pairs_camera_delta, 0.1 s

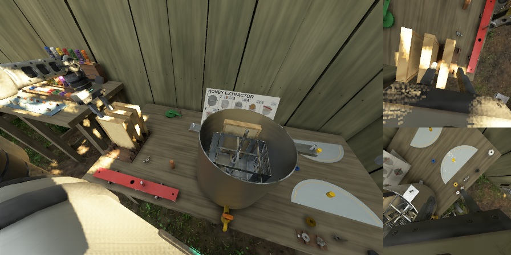R 471 94 280, 19 55 81, 64 55 -53, 62. L -404 -75 598, 26 72 64, -26 69 -67, 48. Base. Head 26 46. Camera 665, 0 -69 -72

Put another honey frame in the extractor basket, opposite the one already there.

R: position x=+0 y=+0 z=+0 | L: position x=-4 y=+4 z=+6 rotation rx=+0.4 ry=-0.3 rz=+0.3 | base forward=+0 left=+0 turn_left=+0.0
